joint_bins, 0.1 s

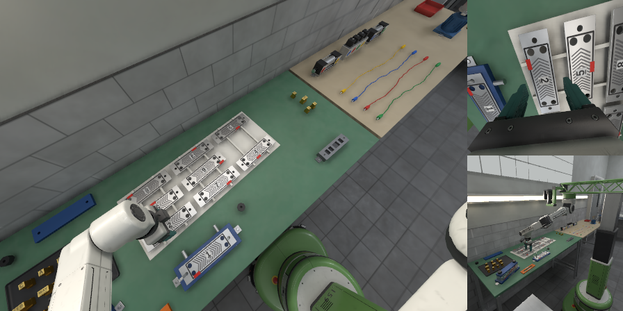R joints -92 78 119 85 -79 -61 90, 632 341 910, 0 0 -100, 100 3 0, 70. Torso joints 592. Base. Head -37 66. Camera 490 159 1490, 33 -25 -91, -60 -80 0

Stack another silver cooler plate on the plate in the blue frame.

129 126 129 125 129 130 128 191 128 128 128 128 128 128
